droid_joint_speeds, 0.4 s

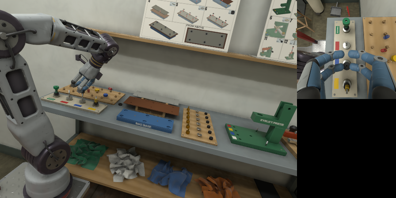R joints 21 -20 120 28 92 -24, 543 29 71, -1 50 -86, 100 1 0, 7, tips 18 -12 130, 18 11 130, -18 15 132, -18 -14 132. Torso joints 52. Base. Camera -172 -417 379, 92 14 -36, 21 -97 15

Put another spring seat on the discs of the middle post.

[0.01, 0.00, 0.05, 0.00, -0.04, -0.03, 0.94, 0.000, 0.000, 0.000, 0.000, 0.000, 0.000, 0.000, -0.005, -0.003, 0.000, 0.002, -0.001, 0.000, 0.000, 0.000, 0.000]
